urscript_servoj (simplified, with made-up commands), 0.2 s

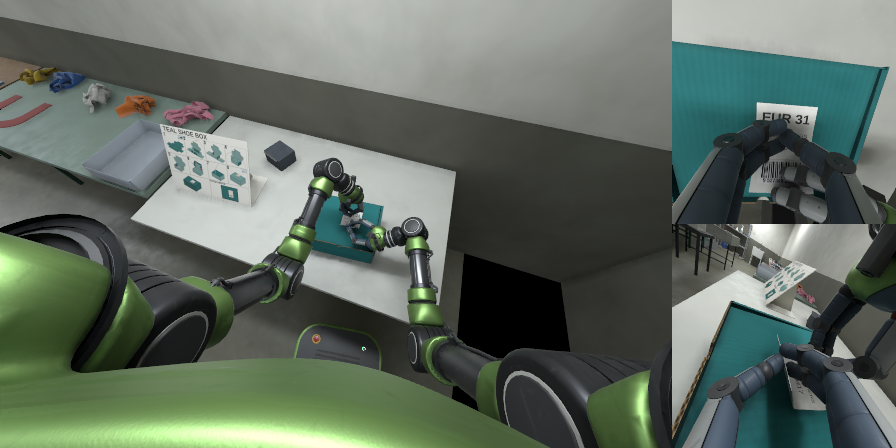R joints -6 5 86 58 -99 -23, 521 33 926, 39 89 -23, 81 -21 54, 0, tips 0 -6 143, 12 4 146, -12 6 145. L joints -11 21 86 44 -95 105, 586 39 927, 4 -7 -100, -6 -100 7, 0, tips 0 4 144, 12 -5 146, -12 -4 146. Torso joints 679. Base. Camera 100 12 1668, 49 9 -87, 18 -98 0
right: servoj([-0.0976, 0.0822, 1.5016, 1.0110, -1.7232, -0.3965])
right: rq_move(255)
right: set_thumb([0.000, -0.006, 0.143])
right: set_index([0.012, 0.004, 0.146])
right: set_middle([-0.012, 0.006, 0.145])
left: servoj([-0.1886, 0.3653, 1.4946, 0.7595, -1.6612, 1.8302])
left: rq_move(255)
left: set_thumb([0.000, 0.004, 0.144])
left: set_index([0.012, -0.005, 0.146])
left: set_middle([-0.012, -0.004, 0.146])
set_torso([0.679])
set_base([0.000, 0.000, 0.0000])

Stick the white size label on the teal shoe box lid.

right: rq_move(254)
right: set_thumb([0.000, 0.015, 0.132])
right: set_index([0.012, -0.018, 0.133])
right: set_middle([-0.012, -0.010, 0.136])
left: servoj([-0.1962, 0.3530, 1.4637, 0.7575, -1.6245, 1.8056])
left: set_thumb([0.000, 0.003, 0.144])
left: set_middle([-0.012, -0.002, 0.146])
